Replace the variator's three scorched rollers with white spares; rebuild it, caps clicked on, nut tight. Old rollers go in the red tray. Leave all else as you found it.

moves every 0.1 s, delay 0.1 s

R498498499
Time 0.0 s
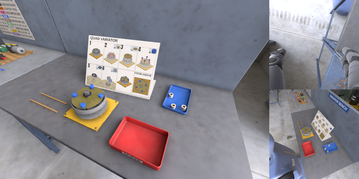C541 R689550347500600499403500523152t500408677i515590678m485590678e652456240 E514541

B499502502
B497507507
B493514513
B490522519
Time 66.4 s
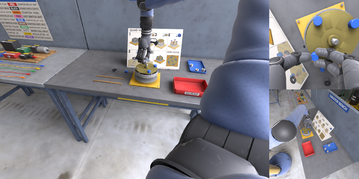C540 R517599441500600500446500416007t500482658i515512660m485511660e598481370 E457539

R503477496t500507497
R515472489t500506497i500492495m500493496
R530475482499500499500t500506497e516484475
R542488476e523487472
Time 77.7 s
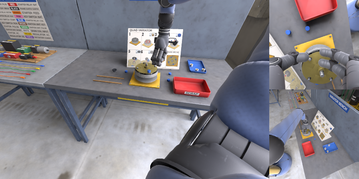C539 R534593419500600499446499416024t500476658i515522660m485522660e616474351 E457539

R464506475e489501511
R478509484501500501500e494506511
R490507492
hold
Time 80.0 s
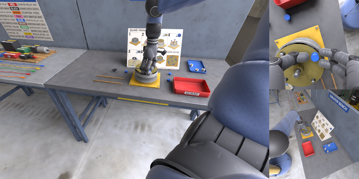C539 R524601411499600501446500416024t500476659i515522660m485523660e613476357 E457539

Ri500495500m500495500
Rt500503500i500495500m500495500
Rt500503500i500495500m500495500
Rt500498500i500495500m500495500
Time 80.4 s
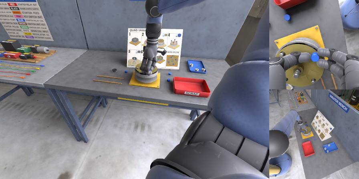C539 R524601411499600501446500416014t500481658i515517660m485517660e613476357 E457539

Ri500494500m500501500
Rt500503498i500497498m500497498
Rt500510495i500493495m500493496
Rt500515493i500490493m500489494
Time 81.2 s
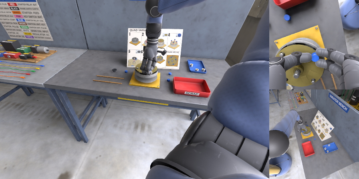C539 R524601411499600500446500416008t500484657i515513660m485514660e613476356 E457539

R499492499500500500500i500491495
R500496499t500508496i500493496m500491495
R500498499i500494497m500492496
hold
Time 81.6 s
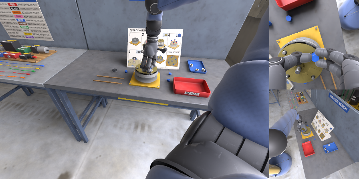C539 R524598411500600500446500416007t500483657i515511660m485514660e612475355 E457539

hold
R501489497t500507496
R505481494t500506497i500495497
R517489485499500501500m500493496e519502484
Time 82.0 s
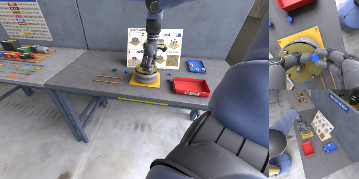C540 R524596411500600500446500416007t500483658i515511660m485514660e613474354 E457539

R531504476498500501500t500505498i500496498m500494497e529506478
R536516474498500502500e534513479
R534524475498500502500
R527530479t500507496m500493496
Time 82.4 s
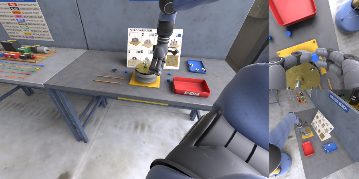C539 R537599402497600498446497416008t500483658i515512660m485514660e624476345 E457539

R520532483499500500500i500495497m500492496
R514532487t500508496
R509532491499500500500
R505529495
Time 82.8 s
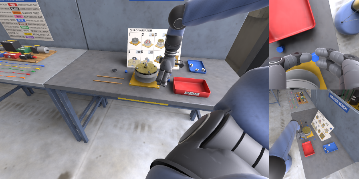C539 R546616395496600496446494416007t500483658i515512660m485514660e635487344 E457539

R502524497
R501516498
R500509498t500505498i500497499m500494497
R500503498
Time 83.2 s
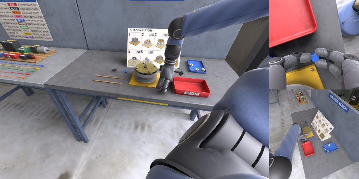C539 R546624395496600495446494416007t500483658i515512660m485514660e636492347 E457539

hold
R500501499t500506497i500496498m500493496
Rt500507497i500495498m500492496
Rt500506498i500496498m500493497
R500500499t500502499i500498499m500497499
R500499499t500499500i500501500m500501500
Rt500498500i500502500m500502500
Rt500497500i500503500m500503500
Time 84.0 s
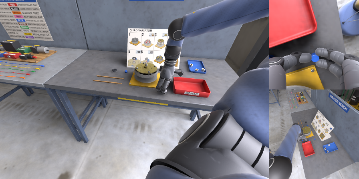C539 R546624395496600496446494416010t500482657i515513660m485516660e636492348 E457539

Rt500496500i500504500m500504500
Rt500488502i500515500m500511500
Rt500487503i500516500m500510500
R500497499t500487503m500507500
R500491499t500490503i500503500
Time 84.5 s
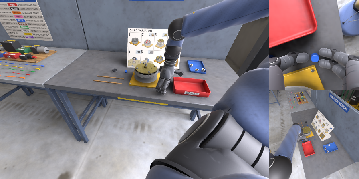C539 R546624395496600496446494416028t500474657i515524660m485525660e636492348 E457539

R500483499t500493502e499490492
R498470500t500503499i500497500
R495460503t500507499m500499500
R490456509
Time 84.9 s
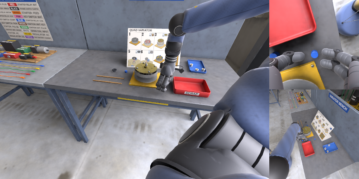C539 R546617395496600496446494416040t500465660i515527660m485527660e635487344 E457539

R485457516501500499500
R479461524
R474467531501500499500
R470475535501500499500e467490526
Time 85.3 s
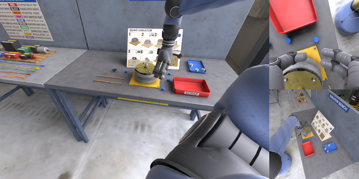C539 R540599403497600497446496416032t500471659i515526660m485526660e628479344 E457539

R468480536501500499500e464491528
R469485537502500499500e461490525
R470490535503500499500e462492523
R478500525e476505523
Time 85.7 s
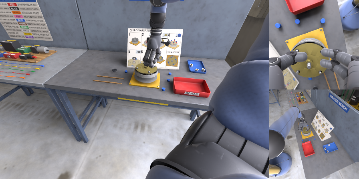C539 R526591418499600498446498416032t500472659i515526660m485526660e611472354 E457539

R489509513e493514519
R497509505e501512511
Re501506505
hold
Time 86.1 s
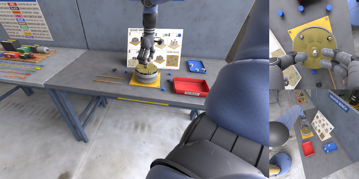C540 R520593426500600499445499416032t500472659i515526660m485526660e604474361 E457539

hold
R500508498
R500517498
R500519498
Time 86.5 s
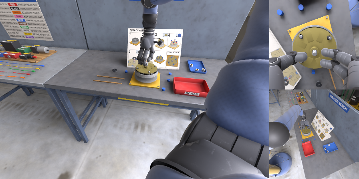C539 R520595426500600500446500416032t500472659i515526660m485526660e604475361 E457539

R500513499
R500506498
hold
Rt500499499
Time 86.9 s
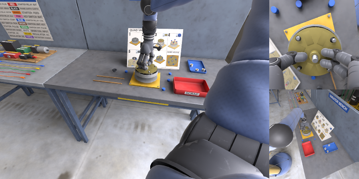C540 R520601426500600500446500416032t500472659i515526660m485526660e605478363 E457539

Rt500502499i500498500m500498500
Rt500505497i500495498m500495498
Rt500511495i500490496m500490496
Rt500517492i500485494m500486494
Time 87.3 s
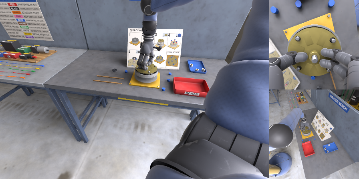C539 R520601426500600500446500416026t500475657i515523659m485523659e605478364 E457539

Rt500515494i500487495m500487495
Rt500513495i500488496m500489497
Rt500512495i500489496
R499498498t500514493i500487494m500488495
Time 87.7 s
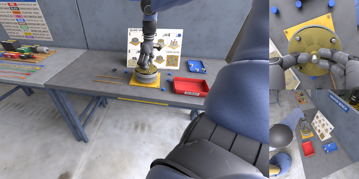C539 R520601426499600500446500416016t500480656i515519658m485518658e605478364 E457539

R499495499
R500490499t500516492i500485493m500486494
R499483498m500485493
R499479498
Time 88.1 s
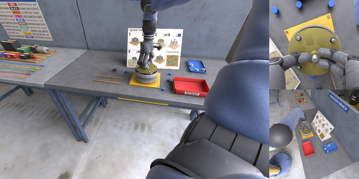C540 R520600426500600500446500416015t500481657i515519659m485518659e605477363 E457539

R499478498
R499479498
R500486499
R500493499500500499500
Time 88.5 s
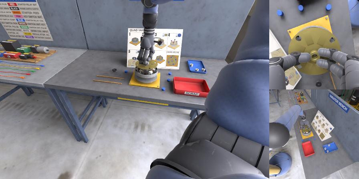C540 R520592426499600500445500416015t500481657i515518660m485518660e605474360 E457539

R500496499
hold
R501495498
R505486497
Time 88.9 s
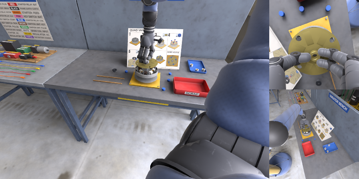C540 R520591426500600500445500416015t500481657i515518660m485518660e604473360 E457539

R512478496
R530481492
R548491489i500484491m500485491e531500474
R558503488e532498468
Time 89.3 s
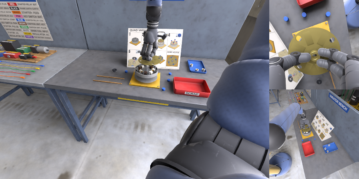C540 R527585425500600500446500416015t500481657i515518660m485518660e610471354 E457539

R560509488500500500500e534504470
R560512487e536511473
R561513487e534511473
R561513486e529509472
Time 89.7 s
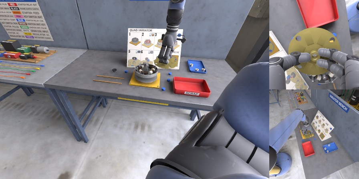C539 R552589420499600500446499416015t500481657i515518660m485517660e626473340 E457539

R560512487500500499500e525506471
R560511487e521504471
R560511487499500500500e518503472
R561513487e516502473
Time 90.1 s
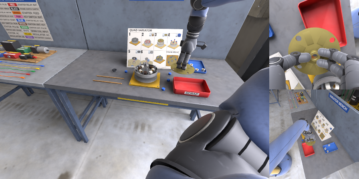C539 R578596415498600500446499416015t500481657i515518660m485517660e638476326 E457539

R561512488e513501475
R560512487e512501477
R560512487e510502479
R560512487e509502482
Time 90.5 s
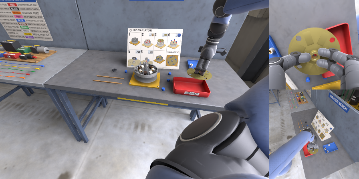C539 R605603411497600498446497416015t500481657i515518660m485517660e645477314 E457539

R558514487e508504486
R552517489e508507491
R543523491500500500500e509513498
R529526494e514521503
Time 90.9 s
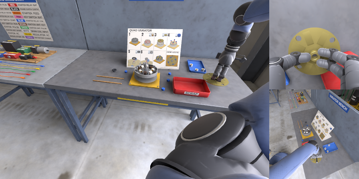C539 R630611406497600498446497416015t500481657i515518660m485517660e649479306 E457539

R514525497e513521507
R505518499
R500510499
hold
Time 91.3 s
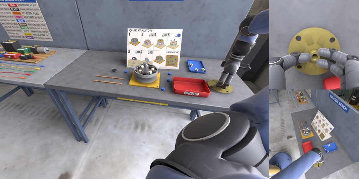C539 R639622405497600498446497416015t500481657i515518660m485517660e654486306 E457539

R498500499
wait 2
Rt500508496i500492495m500492495
Rt500499500i500499500m500499500
Rt500498500i500501500m500501500
Rt500497500i500503500m500503500
Rt500496500i500505500m500505500
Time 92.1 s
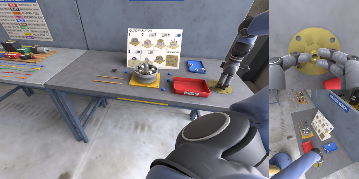C539 R639623405497600498446497416017t500479657i515519660m485518660e654486307 E457539

Rt500492501i500509500m500509500
Rt500494501i500507500
R499496499i500504500
R499486499
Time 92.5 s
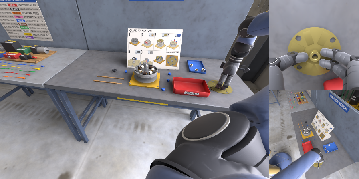C539 R639623405497600498446497416031t500472658i515526660m485525660e654486306 E457539

R499475499
R499471499
R499473499
R500484499
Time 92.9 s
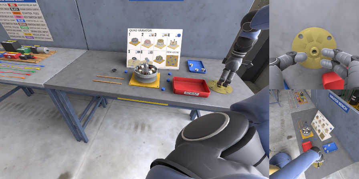C539 R639615405497600499446498416033t500471658i515527660m485527660e652482304 E457539

hold
hold
hold
hold
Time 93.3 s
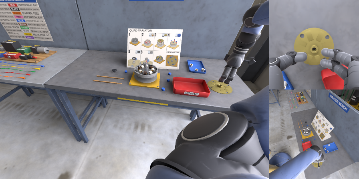C539 R639611405497600498446497416033t500471658i515527660m485527660e651480303 E457539

hold
R499498500
hold
hold
hold
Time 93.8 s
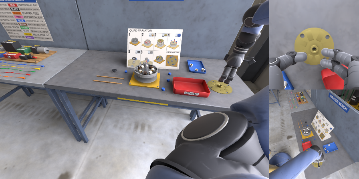C539 R639611405497600498446497416033t500471658i515527660m485527660e651480303 E457539

Rt500498503i500502502m500502502
Rt500486513i500516513m500515513
Rt500462521i500539520m500539520
Rt500449516i500549516m500549516
Rt500454505i500542506m500542506
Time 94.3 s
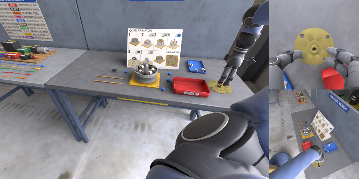C539 R639611405497600498446497416084t500447676i515553677m485553678e651480303 E457539

Rt500473498
Rt500487497i500515497m500515497
Ri500508498m500508498
hold
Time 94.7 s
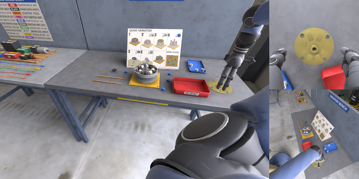C539 R639611405497600498446497416152t500409677i515587679m485587679e651480303 E457539

R498497499t500508500i500491500m500491500
R497494500500501500500t500512500i500488500m500488500
R495492501500503499500t500512500i500489500m500489500
R491491501500506499500t500509499i500490499m500490499
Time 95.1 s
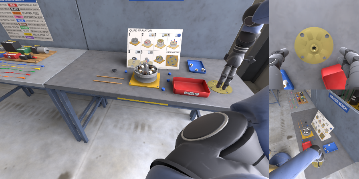C539 R638610405497600498445497417139t500418677i515579679m485579679e651480303 E457539

R486491503499508499500t500507500i500489500m500489500
R482492504499511499500t500506500i500489500m500489500
R479494506499513499500t500506500i500488500m500488500
R477494506499515499500t500507500i500489500m500489500
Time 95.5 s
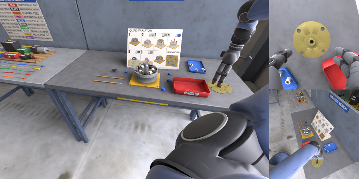C539 R632607406499600498434498425118t500427677i515567678m485567678e650479305 E457539

R475494506499516499500t500507500i500489500m500489500
R475494505499516499500t500508500i500488500m500488500
R474494506499515499500t500509500i500488500m500488500
R474494506498515499500t500509500i500488500m500488500
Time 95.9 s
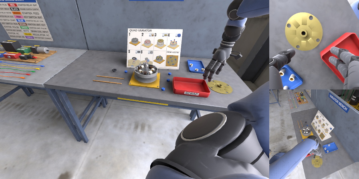C539 R621604409501600497417499444095t500436677i515553678m485553678e650481310 E457539

R475494506499516499500t500509500i500488500m500488500
R475494506499516499500t500509500i500488500m500488500e495505519
R475494506499516499500t500509500i500488500m500488500e487495520
R475494506499516499500t500511500i500488500m500488500e485492520
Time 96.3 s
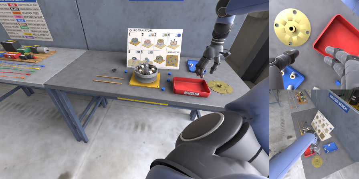C539 R610602412502600495406500465070t500447677i515539678m485539678e648482317 E457539

R475494506499515498500t500512500i500488500m500488500
R475494506500515498500t500512500i500487500m500487500e491501519
R475494506500516499500t500512500i500494500m500494500e485493517
R475494505500516499500t500513500i500494500m500494500e483492517
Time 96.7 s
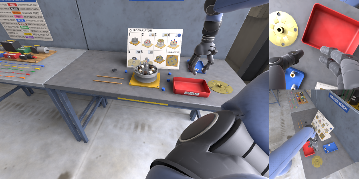C539 R600600415504600493401503489042t500461677i515525678m485525678e642479324 E457539

R475493505500515499500t500513500e488499518
R476494505500515499500t500505500i500498500m500498500e489500519
R476494506500516498500t500507498i500493498m500493498e483493518
R475494506500516498500t500504500i500499500m500499500e480492518
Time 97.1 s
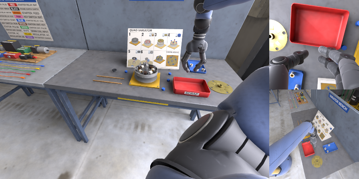C539 R589598418505600492401506513026t500473677i515521678m485521678e635476331 E457539

R475493505500516498500t500508497i500495498m500495498e485498518
R476493505500515499500t500515495i500490497m500490497e490504518
R476494505500515499500t500501501i500502501m500502501e487501518
R476495505500516498500e479492517
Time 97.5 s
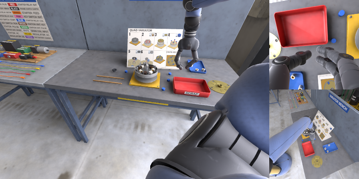C539 R578596421506599491407509536006t500485673i515513676m485514676e628473337 E457539

R475494505500516498500t500493503m500507502e477491516
R475493505500515498500e483498516
R476493506501515498500e487503517
R476494506501516498500i500501500
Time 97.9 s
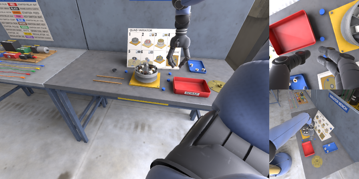C539 R567594424508599489419513558019t500478676i515520678m485520678e619469344 E457539

R476494505500516498500
R475494505500516498500
R475494505501515498500
R475493505501515497500e479497515
